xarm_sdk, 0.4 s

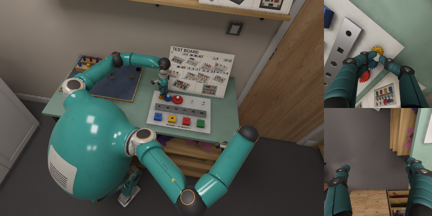R 272 -555 1013, 0 0 -100, 89 46 0, 126, tips 0 -75 146, 12 74 147, -12 74 147. L 517 -18 871, -3 -1 -100, 48 88 -2, 4, tips 0 11 145, 12 -11 147, -12 -11 146. Base. Camera -187 -487 1824, 50 33 -80, 60 -80 5
right.set_servo_cartesian([271.7, -555.2, 1013.3, 180.0, -0.2, 117.3])
right.set_gripper_position(850)
right.move_thumb(0.0, -74.9, 145.6)
right.move_index(11.5, 73.7, 146.7)
right.move_middle(-11.5, 73.7, 146.7)
left.set_servo_cartesian([517.2, -17.7, 871.1, -178.6, -1.2, 151.6])
left.set_gripper_position(30)
left.move_thumb(0.0, 10.8, 144.5)
left.move_index(11.5, -10.6, 146.8)
left.move_middle(-11.5, -10.9, 146.2)
base.move(0.0, 0.0, 0.0)

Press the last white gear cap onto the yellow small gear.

right.set_servo_cartesian([271.7, -555.1, 1013.4, 180.0, -0.2, 117.3])
right.move_index(11.5, 73.6, 146.8)
right.move_middle(-11.5, 73.6, 146.8)
left.set_servo_cartesian([516.5, -17.3, 864.0, -179.6, -1.2, 151.1])
left.set_gripper_position(0)
left.move_thumb(0.0, 0.1, 139.9)
left.move_index(11.5, 0.0, 142.5)
left.move_middle(-11.5, -1.9, 142.6)
base.move(0.1, -0.2, 0.0)
